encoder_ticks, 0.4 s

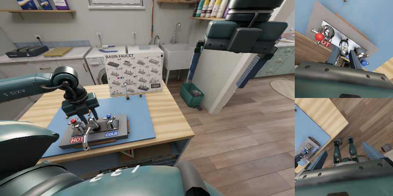R joints 128 25 -94 95 -55 99 -108, 388 -66 357, 0 0 -100, 0 -100 0, 110. L joints 71 95 -70 136 -88 89 -89, 283 359 125, 0 0 -100, 77 -64 0, 34. Torso joints 413. Base. Camera 109 28 489, 71 25 -66, 33 -94 0
3502,2329,984,3123,1427,3178,816,110,2852,3130,1248,3591,1042,3063,1039,34,413,0,0,2048

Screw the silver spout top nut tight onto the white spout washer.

3503,2329,984,3122,1427,3179,815,110,2828,3132,1271,3591,1044,3060,1598,34,413,0,0,2048
